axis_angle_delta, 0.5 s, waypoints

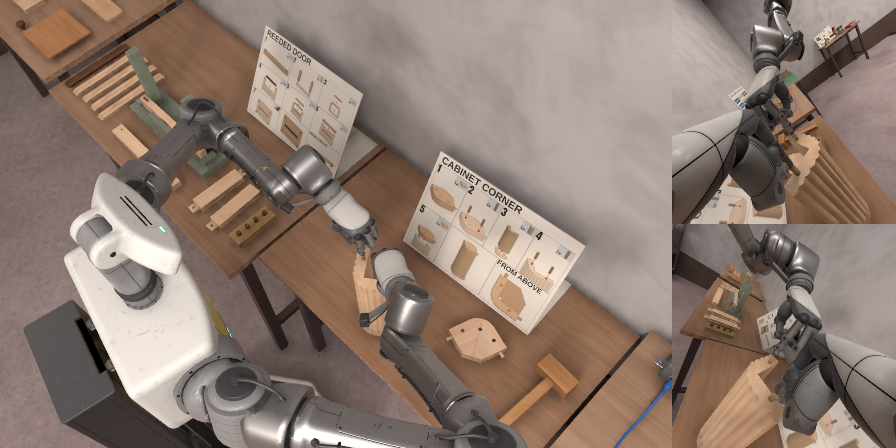R 471 -68 311, 9 24 -97, 34 91 25, 0, tips 22 47 87, 19 49 134, 7 47 80, -11 44 71. L 472 16 313, 7 -25 -97, -24 94 -26, 0, tips 22 -47 87, 19 -51 134, 6 -47 80, -11 -43 72. Camera 145 -606 1572, 21 48 -85, 83 -55 -10

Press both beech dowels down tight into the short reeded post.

right position: 0.1 -0.1 -2.0; rotation: -0.50 0.79 -0.34 0.7; thumb: 0.0 0.1 0.0; index: -0.1 0.3 0.1; middle: 0.0 -0.1 0.0; ring: 0.0 0.0 0.0
left position: 0.1 0.1 -2.2; rotation: 0.70 0.71 0.08 1.3; thumb: 0.0 0.0 0.1; index: 0.0 -0.2 0.1; middle: 0.0 -0.1 0.1; ring: 0.0 0.0 0.0
